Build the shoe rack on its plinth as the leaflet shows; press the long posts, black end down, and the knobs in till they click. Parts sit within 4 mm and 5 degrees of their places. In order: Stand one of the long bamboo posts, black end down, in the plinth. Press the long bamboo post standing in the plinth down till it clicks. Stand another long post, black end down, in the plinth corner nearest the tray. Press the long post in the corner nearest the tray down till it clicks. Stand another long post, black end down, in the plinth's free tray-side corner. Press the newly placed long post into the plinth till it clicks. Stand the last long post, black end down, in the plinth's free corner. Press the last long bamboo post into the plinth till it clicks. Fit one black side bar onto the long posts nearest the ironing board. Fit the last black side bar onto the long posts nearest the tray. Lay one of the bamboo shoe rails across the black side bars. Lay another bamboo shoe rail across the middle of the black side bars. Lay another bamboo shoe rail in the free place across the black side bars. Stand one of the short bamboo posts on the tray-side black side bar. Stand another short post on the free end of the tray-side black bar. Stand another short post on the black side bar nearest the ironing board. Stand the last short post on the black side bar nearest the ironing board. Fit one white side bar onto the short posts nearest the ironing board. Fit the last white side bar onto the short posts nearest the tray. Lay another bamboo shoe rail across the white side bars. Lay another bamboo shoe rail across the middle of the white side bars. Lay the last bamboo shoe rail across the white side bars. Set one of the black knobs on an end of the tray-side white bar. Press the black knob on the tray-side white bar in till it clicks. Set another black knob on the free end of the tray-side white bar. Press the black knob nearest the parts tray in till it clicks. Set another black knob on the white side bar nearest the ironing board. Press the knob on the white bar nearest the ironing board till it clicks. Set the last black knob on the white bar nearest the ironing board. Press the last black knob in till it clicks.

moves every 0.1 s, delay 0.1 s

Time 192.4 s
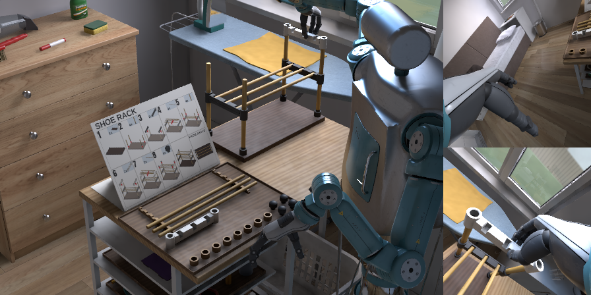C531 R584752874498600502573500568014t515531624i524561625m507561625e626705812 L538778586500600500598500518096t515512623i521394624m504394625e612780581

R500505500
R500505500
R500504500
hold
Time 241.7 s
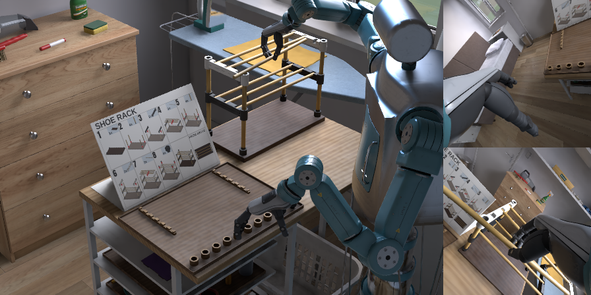C531 R546741806500600499423501564007t515536624i523557625m506558625e625716824 L530778610500600500600500501096t515512623i521394624m504394625e602780593

R513495548500506500500
R512499544500506500500
R510505536501505500500
R507510526501503500500
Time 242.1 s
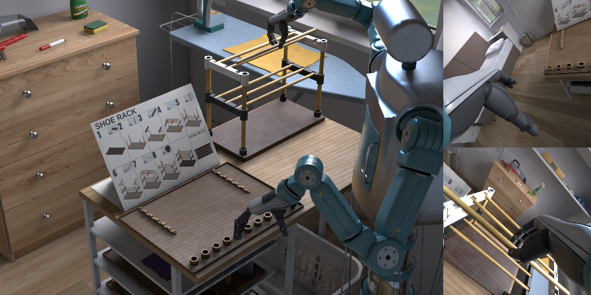C531 R552740826500600499429501570007t515536624i523557625m506558625e636716824 L530778610500600500600500501096t515512623i521394624m504394625e602780593

R504513515501502500500
R502512507
R501508502
R500504501
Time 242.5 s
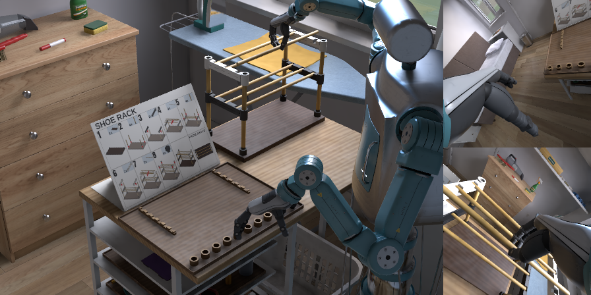C531 R554745832501600500431500572007t515536624i523557625m506558625e641716823 L530778610500600500600500501096t515512623i521394624m504394625e602780593

hold
hold
hold
R498503499498500502500
R497506498497500503500
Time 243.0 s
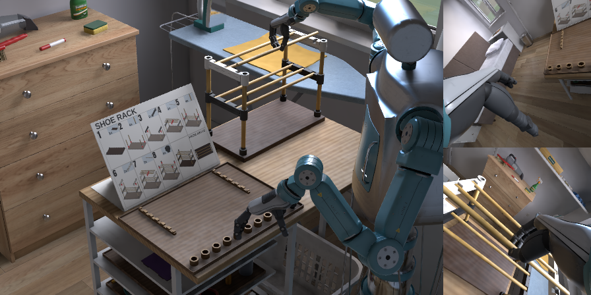C531 R554746832500600500431500572007t515536624i523557625m506558625e641716823 L530778610500600500600500501096t515512623i521394624m504394625e602780593

R499509499497501503500
R500510500
R501507501499500501500
R501504501
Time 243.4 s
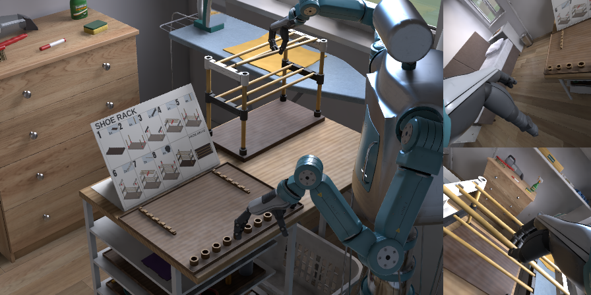C531 R553749832497600497431500573007t515536624i523557625m506558625e643716823 L530778610500600500600500501096t515512623i521394624m504394625e602780593

hold
R500501500
hold
hold
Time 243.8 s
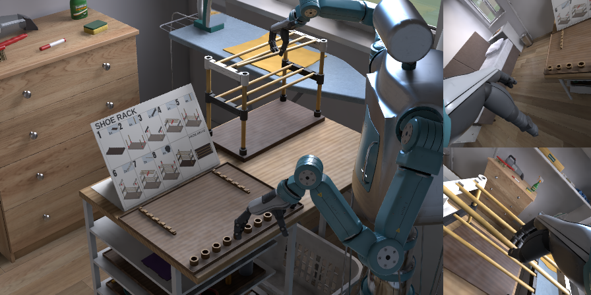C531 R553751832496600496431500573007t515536624i523557625m506558625e644716823 L530778610500600500600500501096t515512623i521394624m504394625e602780593

R501501501501500499500
R502502502
R502505501502500498500
R501507500503500497500
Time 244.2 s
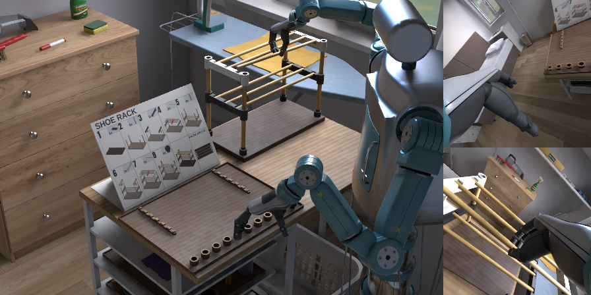C531 R554751832497600497431500573007t515536624i523557625m506558625e644716823 L530778610500600500600500501096t515512623i521394624m504394625e602780593

R499507499
R499506499501500499500
R499504499501500499500
hold
